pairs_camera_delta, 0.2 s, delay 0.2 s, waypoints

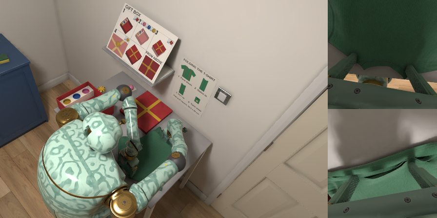R 29 223 1522, -17 61 77, 55 71 -44, 110. L -221 336 1377, -31 69 65, 65 66 -39, 109. Base. Camera 2097, 16 -62 -77

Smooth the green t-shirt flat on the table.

R: position x=+14 y=-7 z=+9 rotation rx=-0.1 ry=-0.3 rz=-0.6 | L: position x=+0 y=+0 z=+1 rotation rx=-0.2 ry=-0.1 rz=+0.9 | base forward=+1 left=+0 turn_left=-0.1
